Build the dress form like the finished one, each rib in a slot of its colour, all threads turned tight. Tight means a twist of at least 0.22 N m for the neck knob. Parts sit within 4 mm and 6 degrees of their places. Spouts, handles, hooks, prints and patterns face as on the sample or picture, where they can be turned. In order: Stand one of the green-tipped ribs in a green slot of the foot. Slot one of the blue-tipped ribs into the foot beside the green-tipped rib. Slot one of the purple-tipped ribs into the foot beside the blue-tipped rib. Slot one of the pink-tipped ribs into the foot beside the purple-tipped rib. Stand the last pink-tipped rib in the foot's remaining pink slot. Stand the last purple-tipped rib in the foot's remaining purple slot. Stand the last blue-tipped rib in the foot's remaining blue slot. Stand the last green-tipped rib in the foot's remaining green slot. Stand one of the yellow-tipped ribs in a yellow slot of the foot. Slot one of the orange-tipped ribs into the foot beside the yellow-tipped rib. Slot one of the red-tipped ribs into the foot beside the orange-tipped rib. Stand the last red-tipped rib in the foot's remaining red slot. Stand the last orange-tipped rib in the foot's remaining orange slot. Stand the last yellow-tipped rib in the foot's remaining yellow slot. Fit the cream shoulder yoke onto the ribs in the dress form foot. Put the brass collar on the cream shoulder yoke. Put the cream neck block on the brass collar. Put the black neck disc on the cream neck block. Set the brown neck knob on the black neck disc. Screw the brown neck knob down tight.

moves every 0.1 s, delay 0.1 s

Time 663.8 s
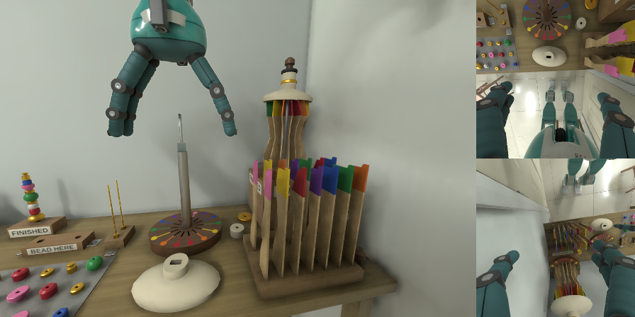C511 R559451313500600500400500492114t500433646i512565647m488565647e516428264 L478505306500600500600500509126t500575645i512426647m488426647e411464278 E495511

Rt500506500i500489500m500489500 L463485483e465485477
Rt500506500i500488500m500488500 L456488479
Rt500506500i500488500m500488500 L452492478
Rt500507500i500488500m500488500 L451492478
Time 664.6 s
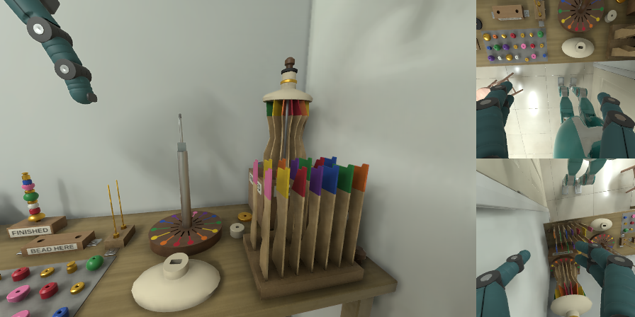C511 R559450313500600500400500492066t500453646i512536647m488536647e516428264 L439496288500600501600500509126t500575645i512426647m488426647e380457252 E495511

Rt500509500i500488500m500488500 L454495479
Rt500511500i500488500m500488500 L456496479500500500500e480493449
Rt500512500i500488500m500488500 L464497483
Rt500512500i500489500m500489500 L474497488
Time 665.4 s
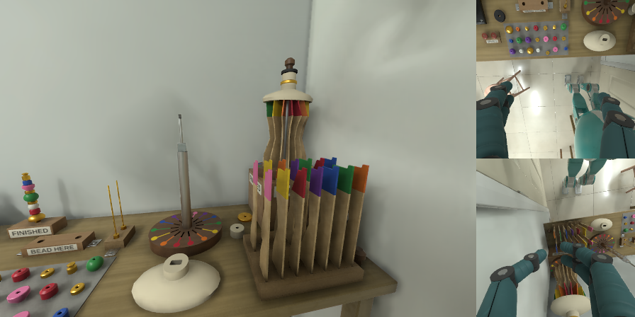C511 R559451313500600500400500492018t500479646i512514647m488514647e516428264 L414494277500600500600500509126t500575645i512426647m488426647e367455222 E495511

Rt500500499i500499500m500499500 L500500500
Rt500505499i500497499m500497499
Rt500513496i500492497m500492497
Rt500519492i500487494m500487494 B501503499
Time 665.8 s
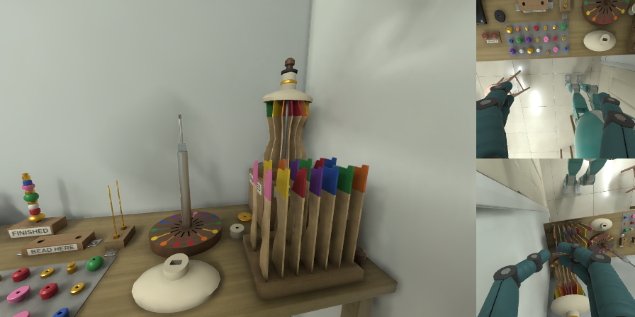C511 R559451313500600500400500492011t500483645i512512646m488512646e516428264 L414494277500600500600500509126t500575645i512426647m488426647e367455223 E495511

Rt500498501i500503501m500503501 B503507497
Rt500492504i500508503m500508503 B505511495
B506515494
B508519493
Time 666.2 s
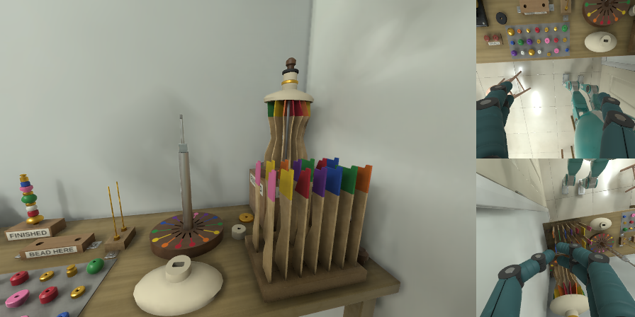C511 R559451313500600500400500492005t500488644i512510646m488510646e517428264 L414494277500600500600500509126t500575645i512426647m488426647e368455222 E495511

B510523491
B511526489
B512529488
B513532488
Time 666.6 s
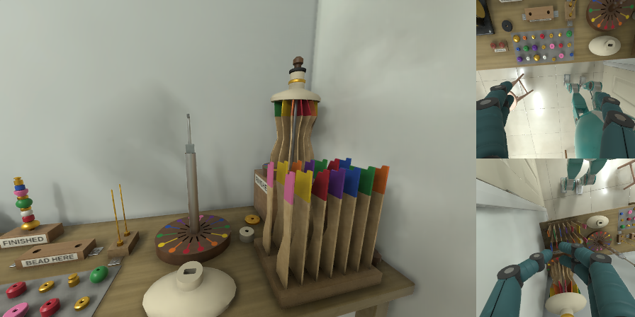C511 R559451313500600500400500492009t500486645i512513646m488513646e517428263 L415494277500600500600500509126t500575645i512426647m488426647e369455221 E495511

B515534487
B516535486
B516536485
B516537485
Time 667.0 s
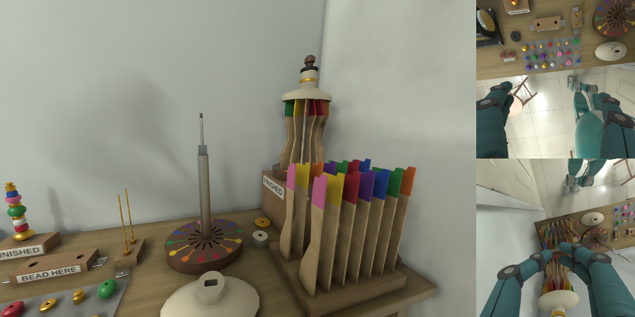C511 R559451313500600500400500492009t500486645i512513646m488513646e518428263 L415494277500600500600500509126t500575645i512426647m488426647e369455221 E495511

B516538485
B516538485
B516537485
B515536485
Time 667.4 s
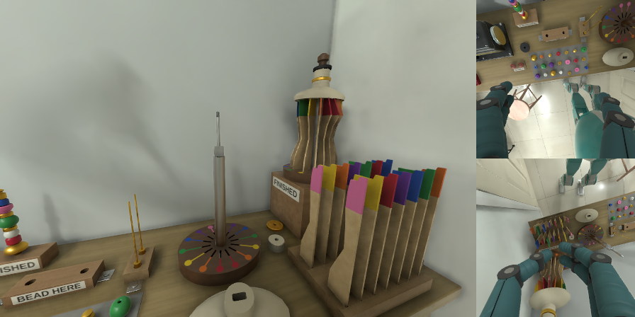C511 R559451313500600500400500492009t500486645i512513646m488513646e518428263 L415494277500600500600500509126t500575645i512426647m488426647e369455221 E495511

B515534486
B514532487
B513530488
B511528489
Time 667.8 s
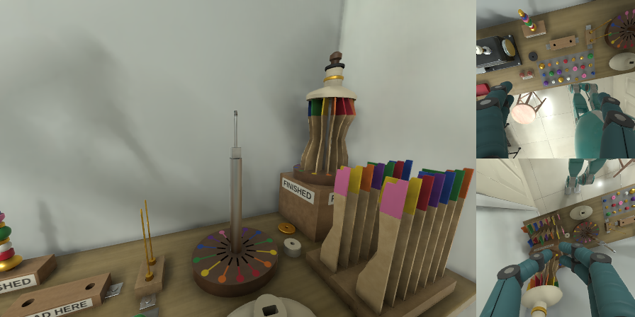C511 R559451313500600500400500492009t500486645i512513646m488513646e516428264 L415494277500600500600500509126t500575645i512426647m488426647e367455223 E495511

B510525490
B509521492
B507517493
B506513495
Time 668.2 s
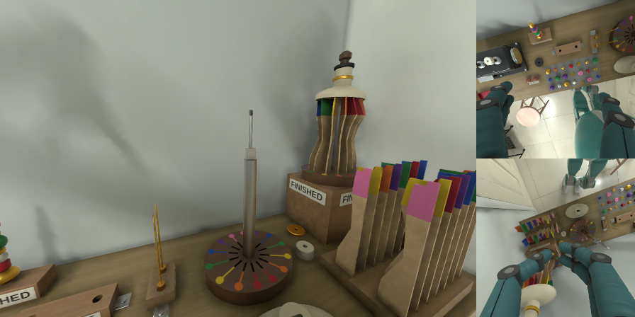C511 R559450313500600500400500492009t500486645i512513646m488513646e517428263 L415494277500600500600500509126t500575645i512426647m488426647e368455222 E495511

B504509496
hold
hold
hold
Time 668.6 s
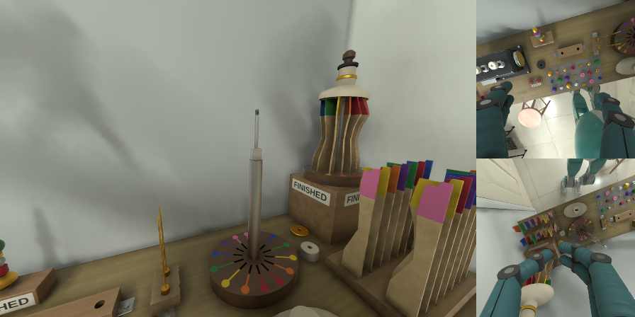C511 R559451313500600500400500492009t500486645i512513646m488513646e517428264 L415494277500600500600500509126t500575645i512426647m488426647e368455222 E495511

hold
hold
hold
hold
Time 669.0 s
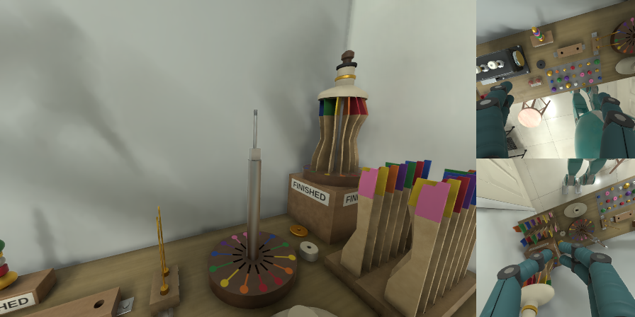C511 R559451313500600500400500492009t500486645i512513646m488513646e516428264 L414494277500600500600500509126t500575645i512426647m488426647e367455222 E495511

hold
E498502
E485517
E464541
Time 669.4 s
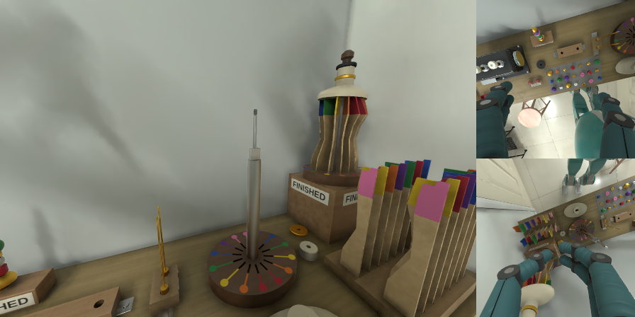C511 R558450314500600500400500491009t500486645i512513646m488513646e516428264 L414494276500600500600500509126t500575645i512426647m488426647e367455222 E495511

E447560
E446561
E463542
hold
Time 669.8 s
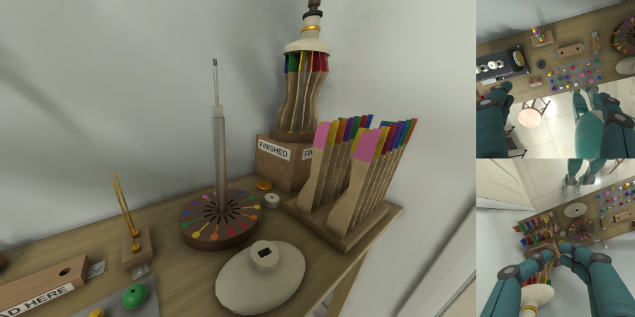C524 R540445322500600500404500472009t500486645i512513646m488513646e508423265 L406489257500600500596500529126t500575645i512426647m488426647e371449195 E483524

hold
hold
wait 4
R502500500
R505498499500501499500
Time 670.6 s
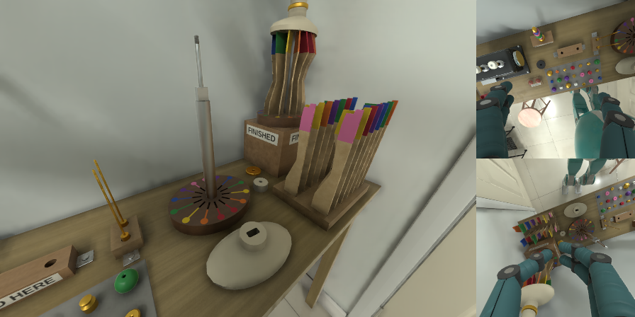C527 R536444324500600500405500468009t500486645i512513646m488513646e507422266 L405487253500600500594500533126t500575645i512426647m488426647e372448189 E481527

R510496499501503498500
R515494498501505497500
R520492496501506496500e503501505
R525490495501507494500e504501507
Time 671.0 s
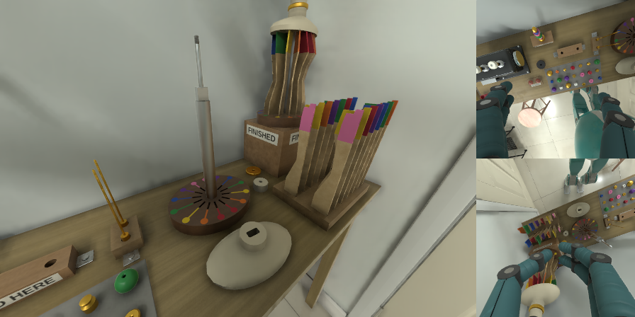C527 R540442323503600501404503472009t500486645i512513646m488513646e508421266 L405487253500600500594500533126t500575645i512426647m488426647e372448189 E481527

R528488493501509493500e504502507
R532486490501511492500e505501507
R535483486501512492500e507499507
R537482483501513491500e507501509
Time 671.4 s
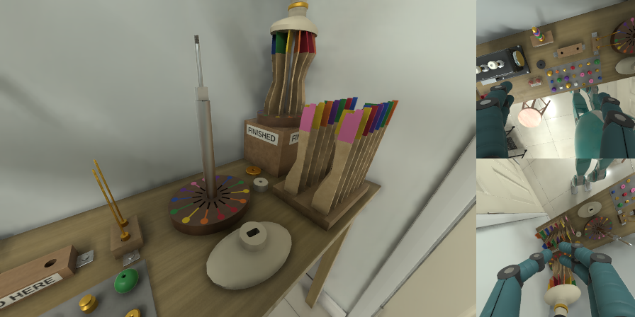C527 R552437320513599502402513485009t500486645i512513646m488513646e510421269 L405487253500600500594500533126t500575645i512426647m488426647e372448189 E481527

R539480479501515490500e508501510
R539478474500516489500e508502510
R538475468500518488500e509501510
R535475463500520488500e509502511
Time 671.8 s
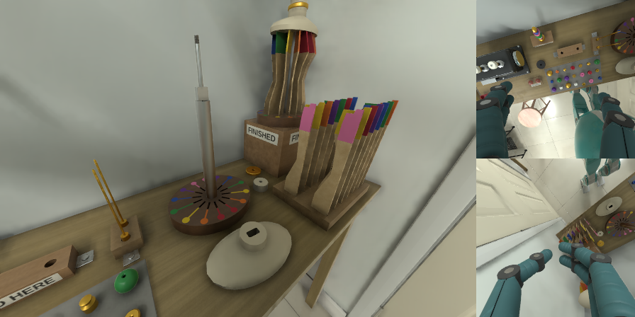C527 R569428311527596499404527507009t500486645i512513646m488513646e513421273 L405487253500600500594500533126t500575645i512426647m488426647e372448189 E481527

R531474458499521488500e510503512
R526473455498521488500e510504512
R521473450499522488500e511503512
R514474447498522489500e512504513
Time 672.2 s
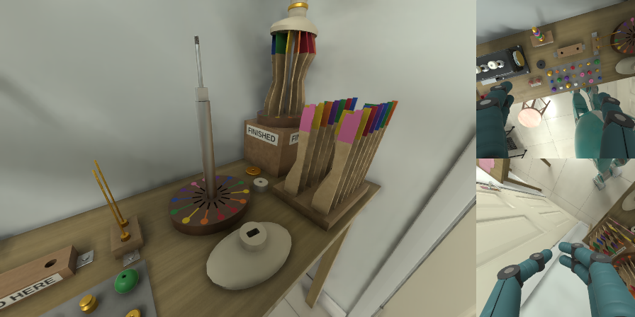C527 R583417293541590488417543535009t500486645i512513646m488513646e518422278 L405488253500600500594500533126t500575645i512426647m488426647e372448189 E481527

R508475444497521490500e515503514
R503479444496518493500e517503514
R499484444496514497500e521501514
R495489446495510500500e525500515
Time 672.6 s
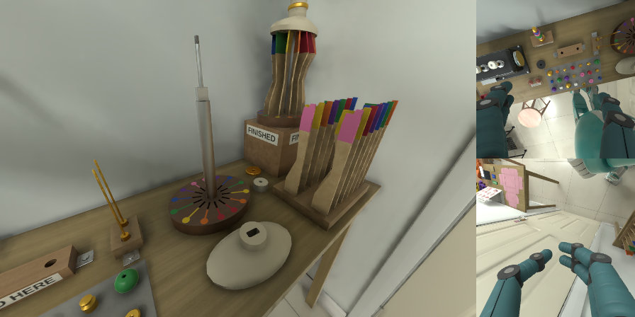C527 R588406269548583472437554556009t500486645i512513646m488513646e524423283 L405488253500600500594500533126t500575645i512426647m488426647e372448189 E481527

R491494449494505503500e527501515
R488498454494501506500e529500513
R486501459494498507500e530500512
R484504466494496507500e531500511
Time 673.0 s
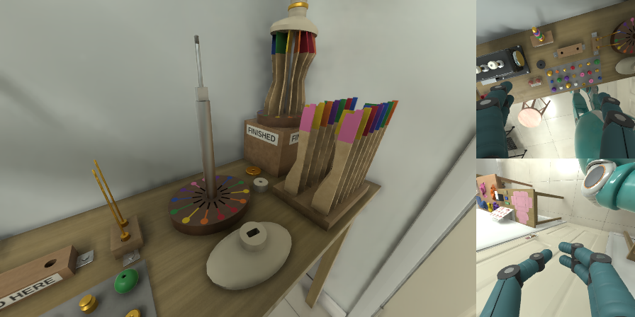C527 R585403249543583463441556558009t500486645i512513646m488513646e535422289 L405487253500600500594500533126t500575645i512426647m488426647e372448189 E481527

R482506472495495507500e531500509
R480507476495495507500e530500507
R479509481495494506500e529502507
R478510486494494506500e529504507
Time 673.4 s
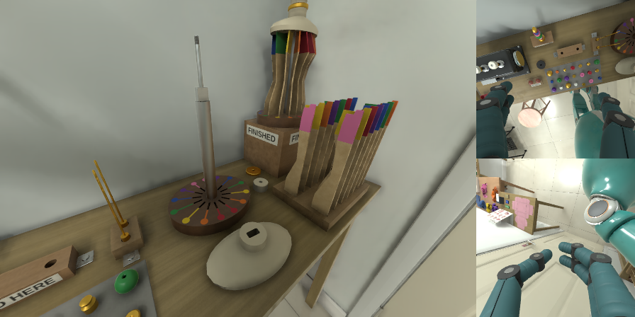C527 R576406233537584459431554549009t500486645i512513646m488513646e548423293 L405487253500600501594500533126t500575645i512426647m488426647e372448189 E481527

R478510490494494506500e528502504
R478510493494494505500e527501502
R479511496494494505500e526504503
R480512499494494505500e525504502
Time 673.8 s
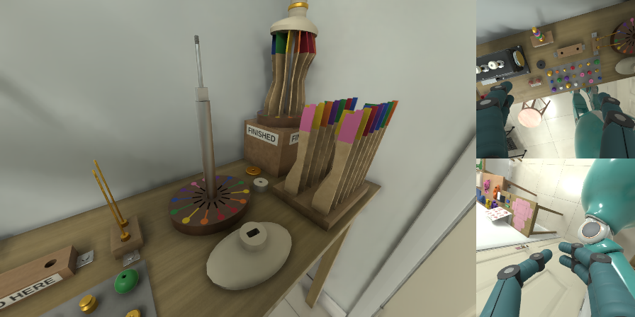C527 R567410228535583456424552538009t500486645i512513646m488513646e559424295 L405487253500600501594500533126t500575645i512426647m488426647e372448189 E481527

R482512502494494504500e526503500
R484512504494495504500e523504500
R486511505494495504500e521503499
R487511506494495504500e521504499
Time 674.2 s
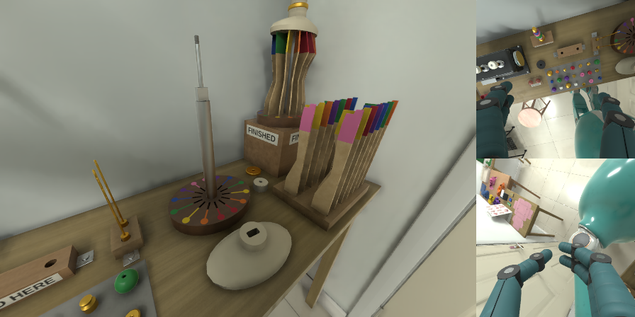C527 R560415228534581452419551528009t500486645i512513646m488513646e570425295 L405487253500600500594500533126t500575645i512426647m488426647e372448189 E481527

R489511506494496503500e518504499
R491510506495496503500e517503498
R492509507495497503500e514504499
R494508505495497503500e511502498
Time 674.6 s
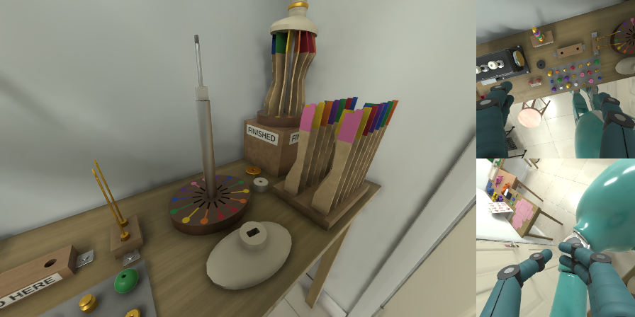C527 R554420231534577447414549516009t500486645i512513646m488513646e578427295 L405487253500600500594500533126t500575645i512426647m488426647e372448189 E481527

R495507505496498503500e512504499
R496506505497498502500e510503499
R498505503497499501500e507501498
R498504503498499501500e504502500
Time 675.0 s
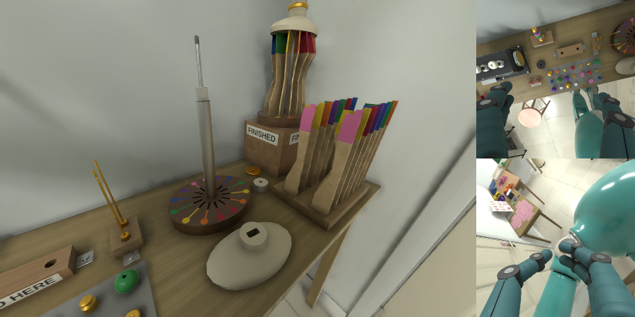C527 R551423233533575443412546510009t500486645i512513646m488513646e582428294 L405487253500600501594500533126t500575645i512426647m488426647e372448189 E481527

Re503500499
hold
hold
hold
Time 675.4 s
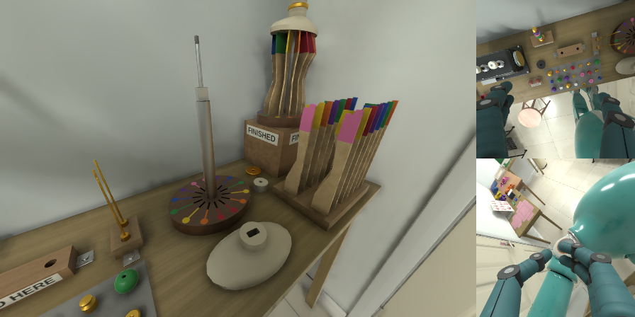C527 R551424234533575442411546508009t500486645i512513646m488513646e584428294 L405487253500600501594500533126t500575645i512426647m488426647e372448189 E481527

hold
hold
R498501501500501500500
R494504503502506499500
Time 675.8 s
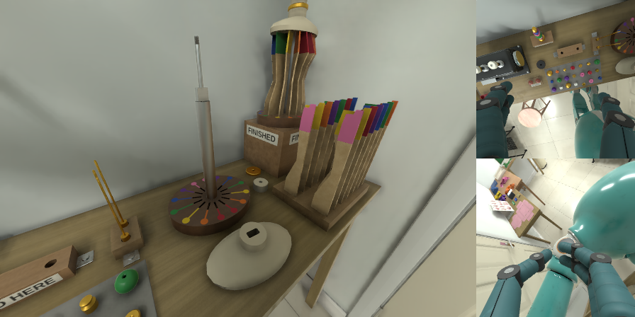C527 R551424234533574442412546508009t500486645i512513646m488513646e584428294 L405488253500600500594500533126t500575645i512426647m488426647e372448189 E481527

R487509507505513497500
R479515513508520494500
R473521520510527492500
R469527527512533491500
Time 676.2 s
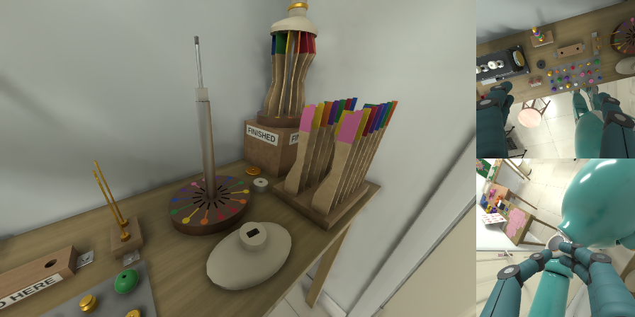C527 R545428237526577442417549527009t500486645i512513646m488513646e585429294 L405488253500600500594500533126t500575645i512426647m488426647e372448189 E481527

R467531534514538490500
R467536542515542489500e508509502
R470540550516545488500
R475542556516547487500
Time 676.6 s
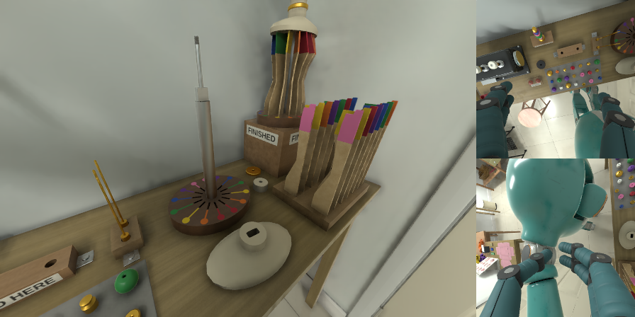C527 R531441252508585449453549574009t500486645i512513646m488513646e588432294 L405488253500600500594500533126t500575645i512426647m488426647e372448189 E481527

R483542560517548487500
R490542561517547488500
R497540560516543489500
R503537557516539490500
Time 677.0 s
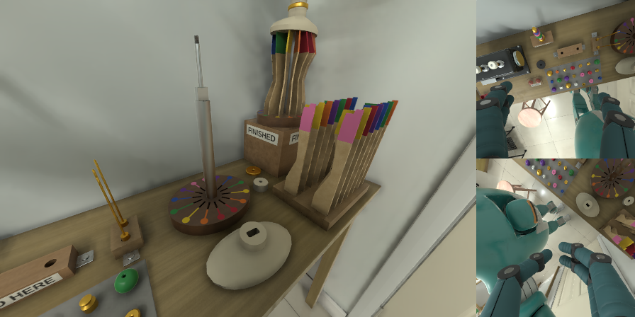C527 R522461281495596473531527591009t500486645i512513646m488513646e593435294 L405487253500600501594500533126t500575645i512426647m488426647e372448189 E481527

R508532550515535492500
R510527543513530494500
R511521534510523495500
R509515524508516497500
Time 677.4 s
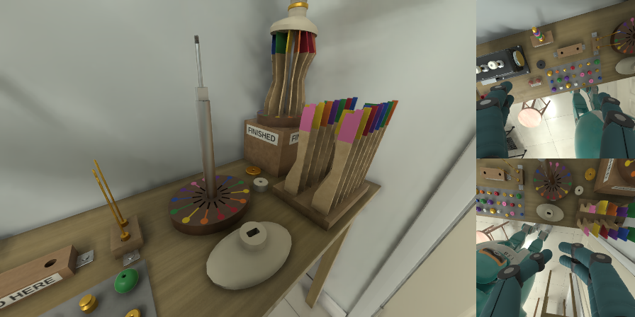C527 R525475302498600494573506568009t500486645i512513646m488513646e597438294 L405487253500600500594500533126t500575645i512426647m488426647e372448189 E481527

R505508514506509498500
R502503506503504499500
hold
hold
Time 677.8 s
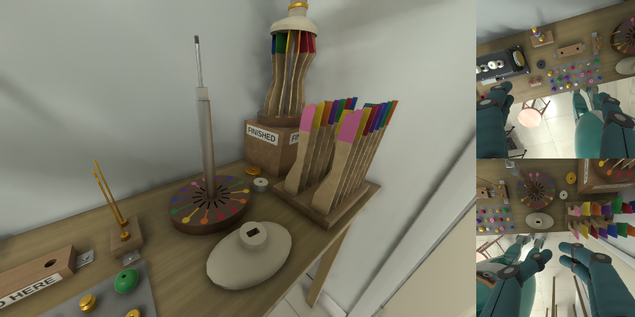C527 R527478308500600501581500559009t500486645i512513646m488513646e598440293 L405487253500600500594500533126t500575645i512426647m488426647e372448189 E481527

R508503505
R517506512
R527512519499500499500
R535518525498500497500
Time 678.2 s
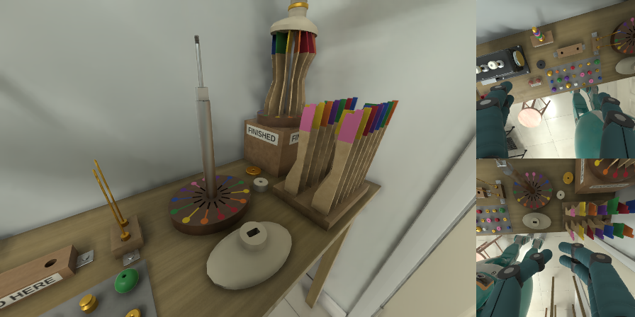C527 R532480311500600500581500559009t500486645i512513646m488513646e601441292 L405487253500600500594500533126t500575645i512426647m488426647e372448189 E481527

R540522529498500496500
R542522530498500496500e516508491
R542523530498500495500
R542524530498500495500
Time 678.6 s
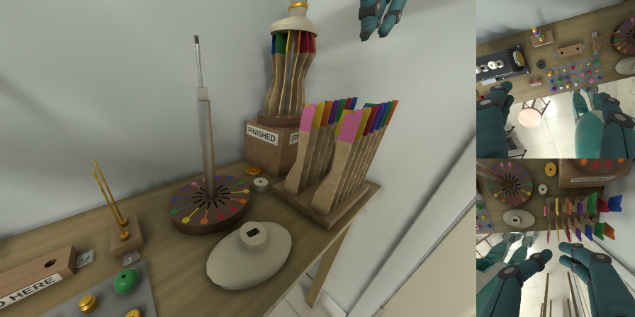C527 R550489324506600497581498559009t500486645i512513646m488513646e609446289 L405487253500600500594500533126t500575645i512426647m488426647e372448189 E481527

R541525530498500495500
R540525529498500496500
R537526526499500497500
R532526523500500498500
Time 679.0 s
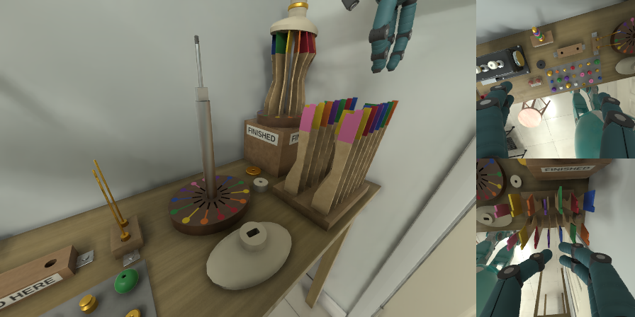C527 R567500336512599493580495559009t500486645i512513646m488513646e613450288 L405488253500600500594500533126t500575645i512426647m488426647e372448189 E481527

R522523515
R511518508
R504510503
hold
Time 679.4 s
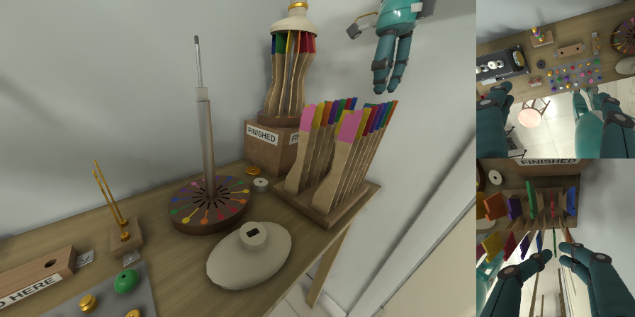C527 R576509342513599493580494559009t500486645i512513646m488513646e614454288 L405488253500600500594500533126t500575645i512426647m488426647e372448189 E481527

hold
R500500500
R500501500
R499506501
R498511501
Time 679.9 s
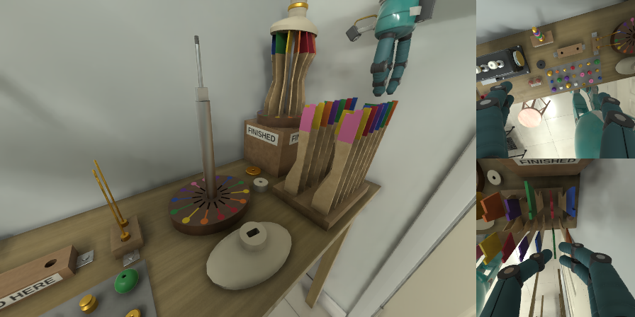C527 R576509342513599493580494559009t500486645i512513646m488513646e614454287 L405488253500600500594500533126t500575645i512426647m488426647e372448189 E481527

R499513501
R500513501
R500511500
R499507500
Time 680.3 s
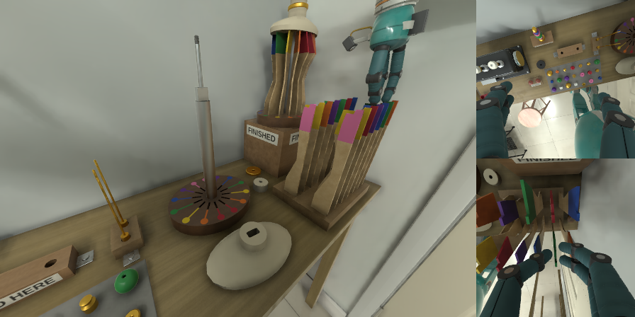C527 R575514343513599493580494559009t500486645i512513646m488513646e614456288 L405488253500600500594500533126t500575645i512426647m488426647e372448189 E481527

R500503500
hold
hold
hold
Rt500504500i500496500m500496500
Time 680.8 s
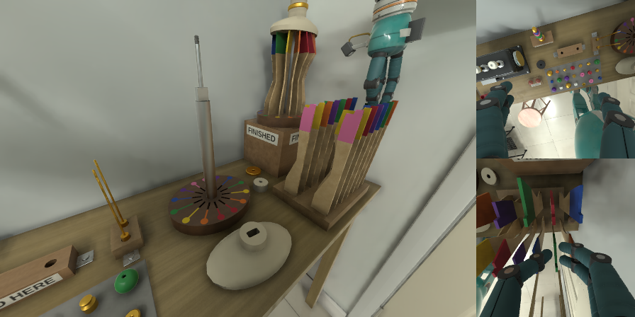C527 R575517343513599493580494559009t500486645i512513646m488513646e614456288 L405488253500600500594500533126t500575645i512426647m488426647e372448189 E481527

hold
Rt500504500i500495500m500495500
Rt500504500i500495500m500495500
Rt500500501i500495500m500495500
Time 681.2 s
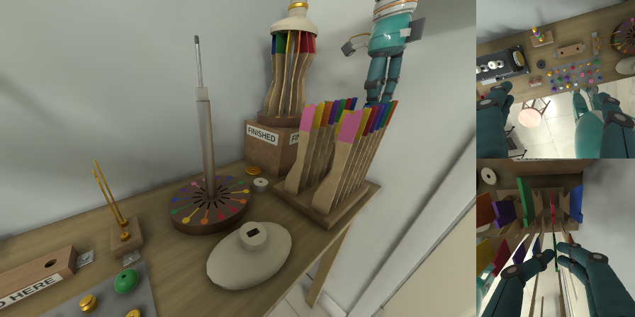C527 R575516343513599493580494559002t500490645i512509647m488509647e614456288 L405488253500600500594500533126t500575645i512426647m488426647e372448189 E481527

Rt500504499i500497499m500497499
Rt500512494i500492496m500492496
Rt500520489i500487493m500487493
R500497500t500521488i500486492m500486492
R500490500i500485493m500485493e498493500
R500483500i500485493m500485493
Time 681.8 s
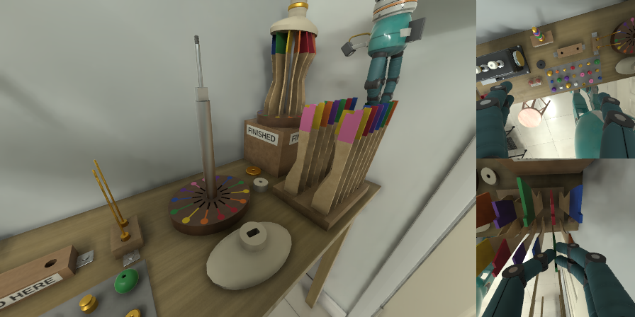C527 R575516343513599493580494559000t500491645i512507646m488507646e614456288 L405488253500600500594500533126t500575645i512426647m488426647e372448189 E481527

R499479500
R499482500
R500491500
hold
